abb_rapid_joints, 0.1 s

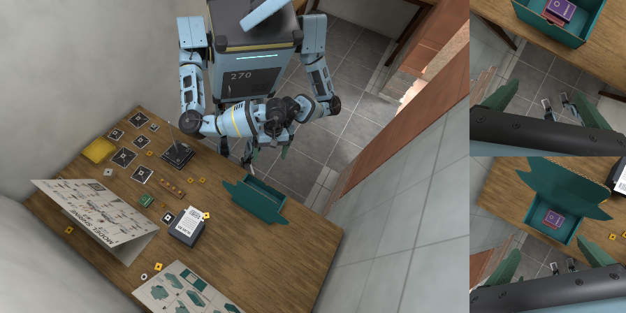R joints 87 10 -63 98 54 -111 77, 493 -16 298, 32 -2 -95, -8 -100 -1, 101. L joints 50 27 -56 130 37 -104 42, 361 75 161, 28 -18 -94, -51 -86 2, 100. Torso joints 486. Base. Camera 923 -291 1116, -48 15 -86, 20 98 6
T_ROB_R: MoveAbsJ [86.6,10.4,-63.3,98.5,53.9,-111.3,76.8], vmax, fine, tool0;
T_ROB_R: g_MoveTo 100.7;
T_ROB_L: MoveAbsJ [50.4,27.1,-56.2,130.3,37.3,-104.0,42.4], vmax, fine, tool0;
T_ROB_L: g_MoveTo 100.5;
Set_torso [485.6];
Set_base [0.0,0.0,0.0];

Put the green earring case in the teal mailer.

T_ROB_R: MoveAbsJ [93.4,21.2,-66.8,107.5,66.8,-109.8,85.2], vmax, fine, tool0;
T_ROB_R: g_MoveTo 100.1;
T_ROB_L: MoveAbsJ [50.7,27.0,-56.1,130.5,37.4,-104.3,42.6], vmax, fine, tool0;
Set_torso [484.4];
